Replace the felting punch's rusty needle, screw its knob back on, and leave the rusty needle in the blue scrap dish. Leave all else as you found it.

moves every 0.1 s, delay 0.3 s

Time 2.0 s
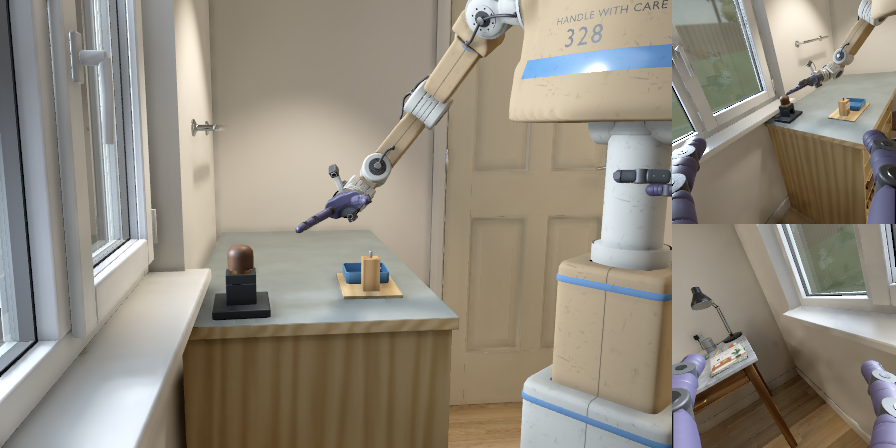C509 R496541529478507403412542523127t500426646i500574647e551484599 L597516432424507565565518574126t500575646i500426647e697502413

hold
hold
hold
hold
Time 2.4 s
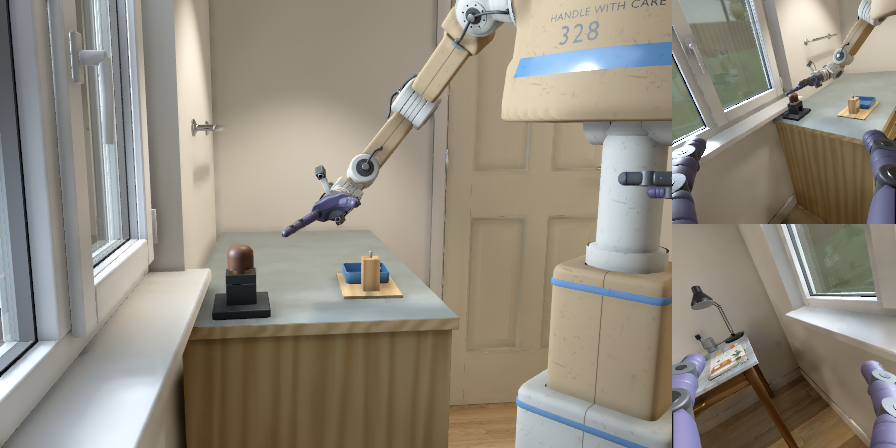C509 R493541523480507402412541521127t500426646i500574647e547484594 L596516429423507563563518575126t500575646i500426647e697502412

hold
hold
hold
R502498501e502501504 L502498501e501505500
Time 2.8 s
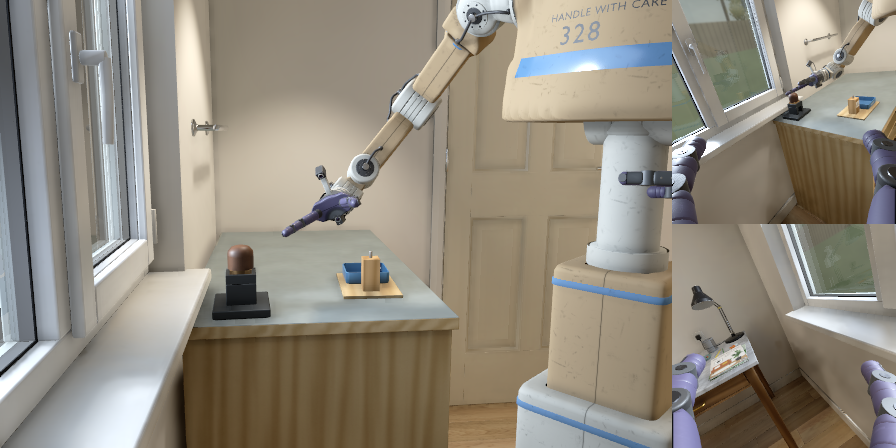C509 R492541523480507402412542521127t500426646i500574647e546485593 L595516429423507563563518575126t500575646i500426647e696502411

Re502503507 Le502509500
R501498500e503504508 Le502512499
Re503504508 Le501512499
R501497500e503505509 Le501514499
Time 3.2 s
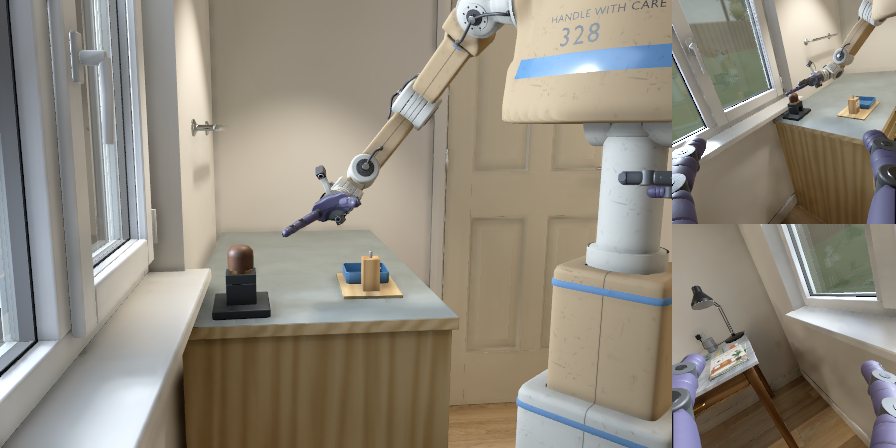C509 R493541523480507402412541521127t500426646i500574647e547485595 L596516429423507563563518575126t500575646i500426647e697504411

Re503506510 L502498500e501516499
Re503507510 Le501518498
Re503507510 Le501519497
Re504508510 Le500520497
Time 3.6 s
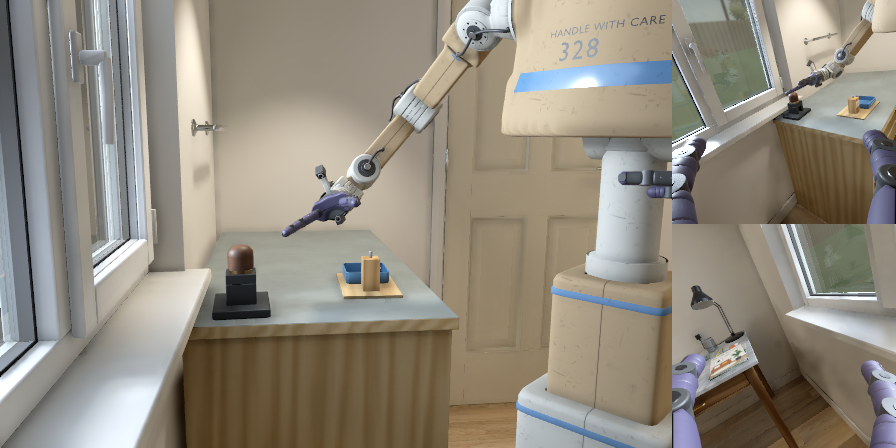C509 R493540523480508402412542521127t500426646i500574647e548487599 L596516429423508563563518575126t500575646i500426647e697509411

Re504508509 Le499520496
Re503508508 Le499519495
Re503508508 Le499519495
Re504508507 Le498520494
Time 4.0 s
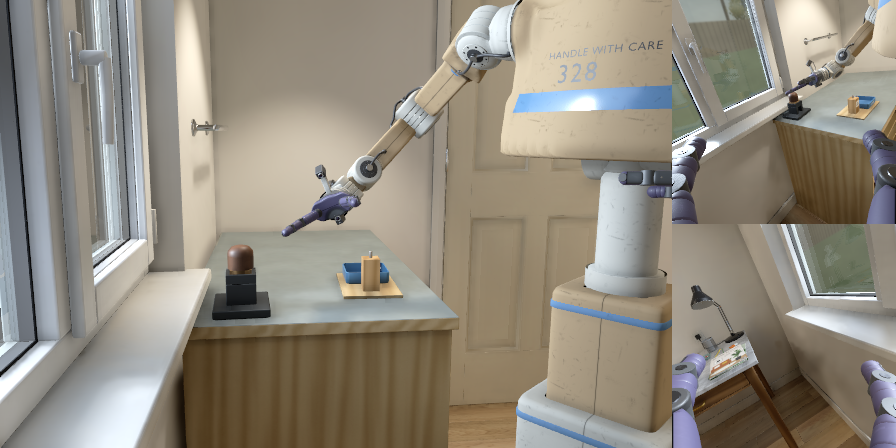C509 R492540523480508402412541522127t500426646i500574647e550490603 L596516429423508563563518575126t500575646i500426647e698518410

Re504509507 Le497520494
Re504509506 Le497519493
Re504509506 L501499500e496518493
R502499500e503508505 Le496516493
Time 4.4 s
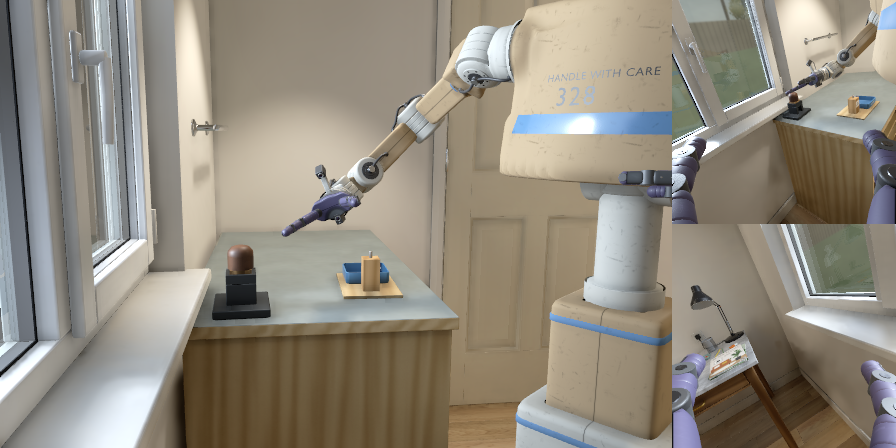C509 R492540523480508402412542522127t500426646i500574647e551493606 L596516429423508563563518576126t500575646i500426647e697526407

Re503507504 Le497514494
Re503507503 Le497512495
Re504508502 Le498510495
R501499500 L502500500
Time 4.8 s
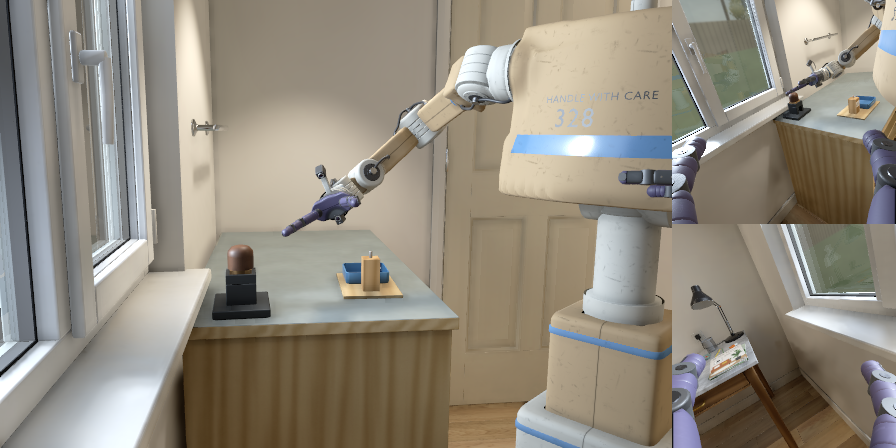C509 R493540523480507402412541521127t500426646i500574647e552496608 L596516429423507563563518576126t500575646i500426647e696533404

Re504507501 Le499506498
hold
hold
L501499500
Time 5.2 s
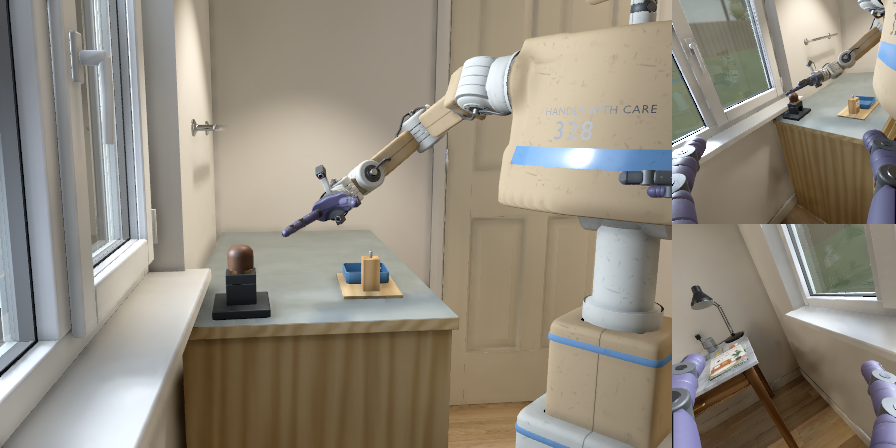C509 R493540523480507402412541521127t500426646i500574647e554499609 L596516429423507563563518575126t500575646i500426647e695535403

hold
hold
R497499503504500500500t500504500i500496500e502502500
R492498507509500501500t500512500i500488500e503500501
R487498510514499501500e500496501
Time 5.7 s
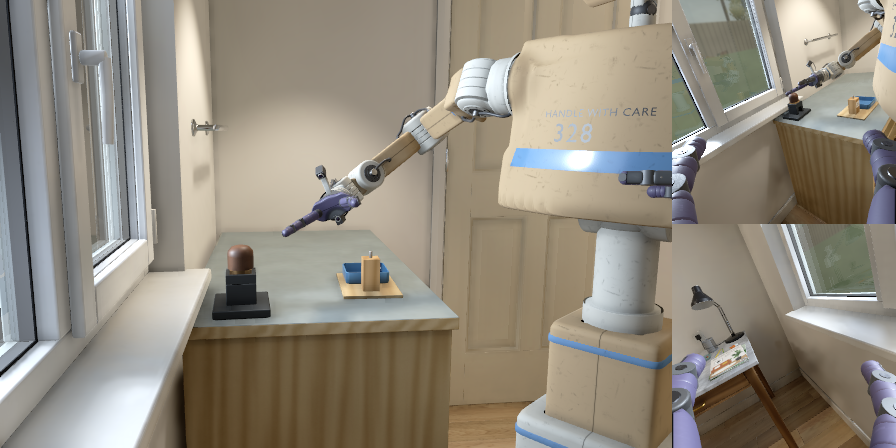C509 R493540523480507402412542521127t500426646i500574647e554500609 L596516429423507563563518575126t500575646i500426647e695536403

R484498513517499501500t500506500i500498500e494494500
R482497514519499501500t500504501i500492502e489492499
R481497514520498501500t500499500i500497500e482488498
R481497514521498501500t500500499i500497499e477486497
